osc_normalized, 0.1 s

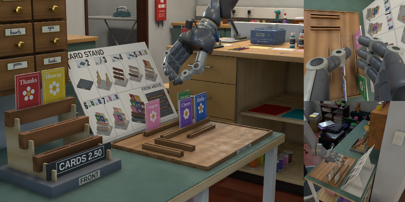R 569 -232 187, 38 52 -77, 89 -42 15, 12, tips 0 -19 176, 30 16 178, 0 16 178, -30 16 179. Base. Camera 174 1230 448, 30 -93 -22, -95 -31 0

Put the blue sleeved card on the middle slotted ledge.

[-0.068, -0.123, -0.035, 0.024, 0.000, 0.006, 0.85, 0.000, 0.000, 0.000, 0.000, 0.000, 0.000, 0.000, 0.000, 0.000, 0.000, 0.000, 0.000, 0.000, 0.000, 0.000]
